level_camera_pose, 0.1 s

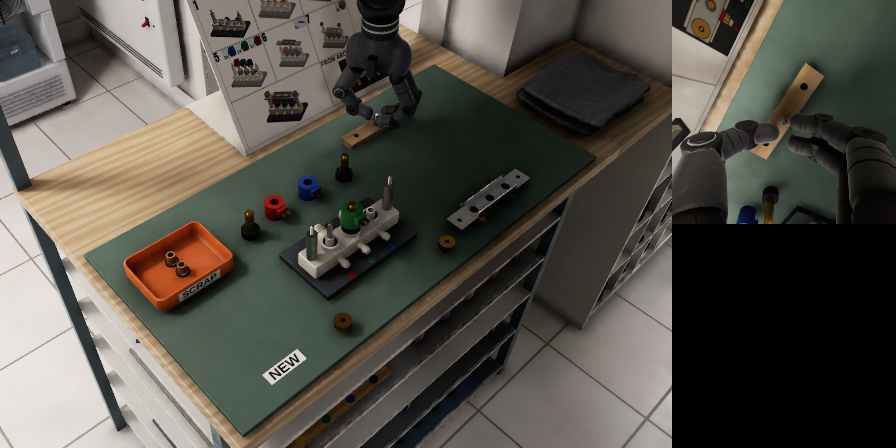R 98 743 982, 4 100 3, 95 -3 -31, 10, tips 0 -17 159, 15 16 160, -15 15 160. Base. Camera 785, 3 72 69, 100 -4 0
R525686496504600503595497469010t500500500i500500500m500500500 B500500500

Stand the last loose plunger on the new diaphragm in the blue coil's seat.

R525690496504600502595497469010
